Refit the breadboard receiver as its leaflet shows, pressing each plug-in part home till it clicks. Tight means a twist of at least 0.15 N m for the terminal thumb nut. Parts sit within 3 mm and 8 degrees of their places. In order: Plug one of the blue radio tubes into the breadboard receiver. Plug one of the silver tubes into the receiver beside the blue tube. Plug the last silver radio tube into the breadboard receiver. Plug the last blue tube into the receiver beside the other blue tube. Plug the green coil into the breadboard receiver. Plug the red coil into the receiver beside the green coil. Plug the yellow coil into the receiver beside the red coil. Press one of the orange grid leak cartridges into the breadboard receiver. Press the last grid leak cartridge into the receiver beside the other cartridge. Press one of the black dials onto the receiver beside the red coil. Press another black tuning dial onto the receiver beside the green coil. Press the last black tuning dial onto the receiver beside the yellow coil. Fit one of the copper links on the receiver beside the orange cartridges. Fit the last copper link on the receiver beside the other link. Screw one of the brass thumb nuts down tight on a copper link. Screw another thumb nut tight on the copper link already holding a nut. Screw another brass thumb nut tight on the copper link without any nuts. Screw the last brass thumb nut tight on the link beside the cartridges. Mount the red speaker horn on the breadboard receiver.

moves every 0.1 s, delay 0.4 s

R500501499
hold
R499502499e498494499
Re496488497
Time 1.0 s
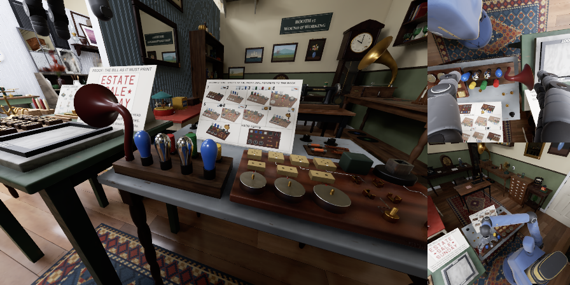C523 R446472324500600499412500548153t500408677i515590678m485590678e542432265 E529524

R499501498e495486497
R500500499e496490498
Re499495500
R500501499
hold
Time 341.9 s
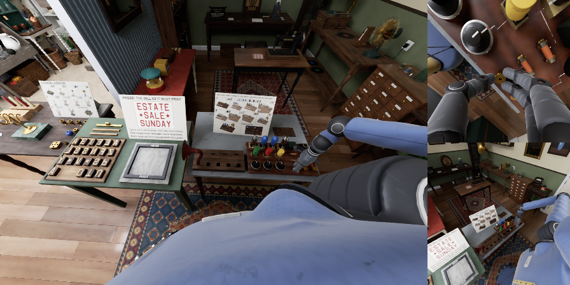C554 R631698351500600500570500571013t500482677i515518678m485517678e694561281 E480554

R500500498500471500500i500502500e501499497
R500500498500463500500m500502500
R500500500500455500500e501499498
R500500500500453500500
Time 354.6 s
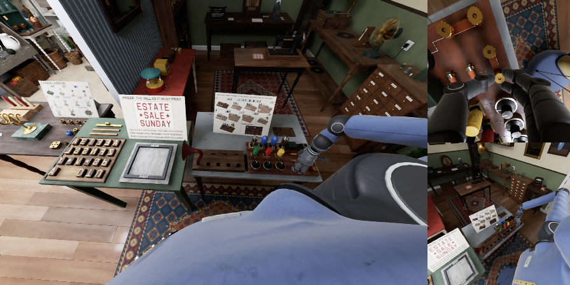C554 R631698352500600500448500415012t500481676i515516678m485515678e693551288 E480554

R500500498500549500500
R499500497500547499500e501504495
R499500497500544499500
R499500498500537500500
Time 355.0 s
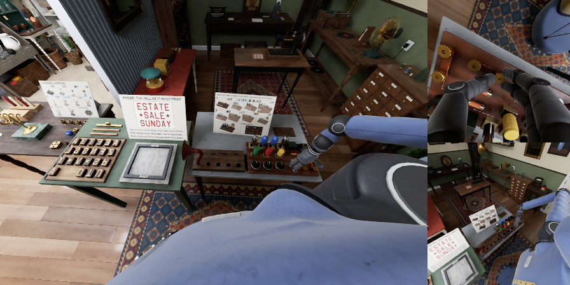C554 R631698352500600500404500472012t500481677i515516678m485515678e693551287 E480554

R499500498500521500500
Rt500505498i500496499m500496499
hold
Ri500495499
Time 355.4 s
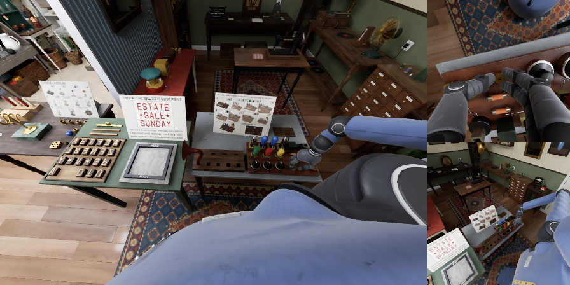C554 R631698351500600500408500540012t500481677i515516678m485516678e694553286 E480554

R499501499500501500500t500509496i500492497m500493497
R499502499500504500500t500515493i500487495m500487495
R500503499500508500500t500520491i500483493m500484494e501497501
R500503498500514500500t500520491
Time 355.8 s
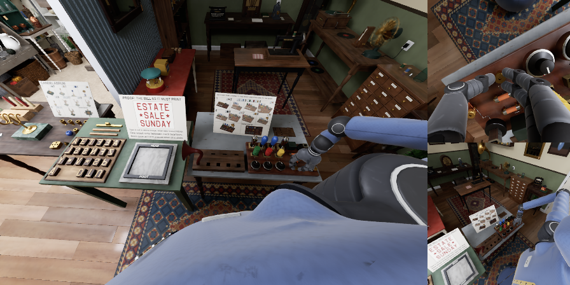C554 R631698351500600500417500556013t500481677i515516678m485516678e694552286 E480554

R499503498500518500500
R499503499500519500500
R499502498500520500500
R499502498500520500500
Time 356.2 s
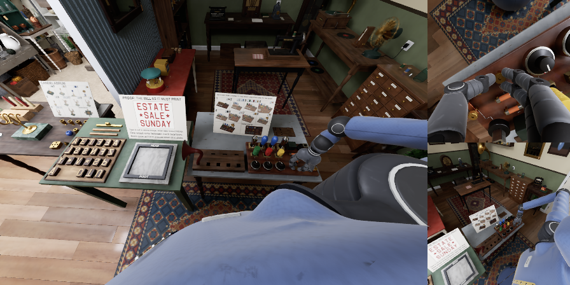C554 R631698351500600500422500562010t500482676i515515678m485515677e694552287 E480554

R499503499500520500500
R499503499500520500500
R499502498501520500500
R499502498501520500500
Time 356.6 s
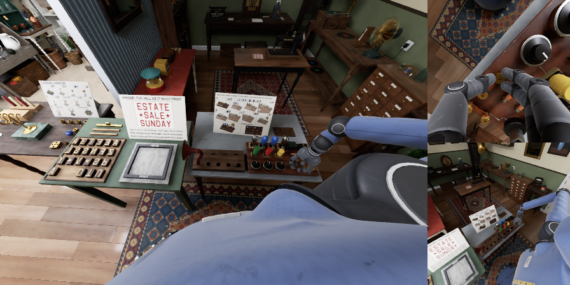C554 R631698351500600500442500582010t500482676i515515678m485515678e694551287 E480554

R499503499500519500500
R499503499500514500500
R500500499500494500500
R500500499
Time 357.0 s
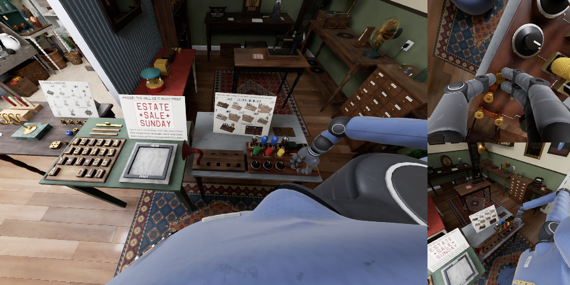C554 R631698351500600501467499594011t500482676i515515678m485516678e694551287 E480554

hold
hold
hold
R499500499501497500500t500510496i500492497m500492497
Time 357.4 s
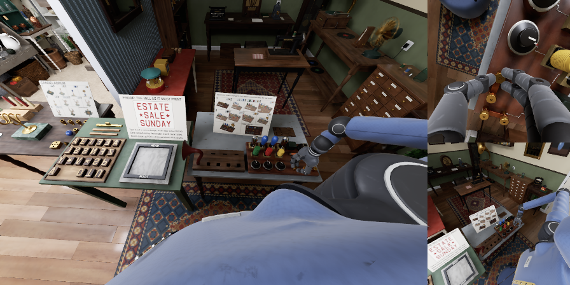C554 R631698351500600500471500596010t500483676i515515678m485516678e694551287 E480554

R499500499501494500500t500499500i500499500m500499500
R499499499500492500500t500498500i500501500m500502500
R499496499500492500500t500497500i500502500m500503500
R499486499500494500500t500497500i500503500m500504500e502502487
R496474500501495500500t500492500i500510499m500509500
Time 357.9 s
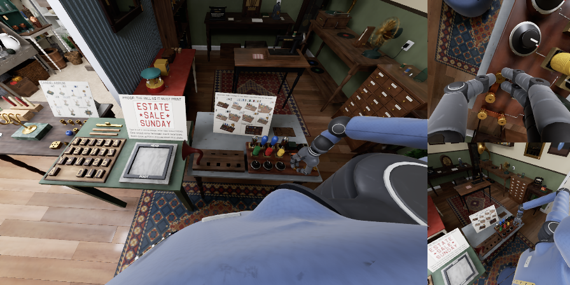C554 R631698351500600500469499595010t500482676i515515678m485516678e694550286 E480554

R485467506501491500500t500484501i500518500m500516500
R471467513502486499500m500515500
R454473522502480499500i500511500
R443480528503475499500
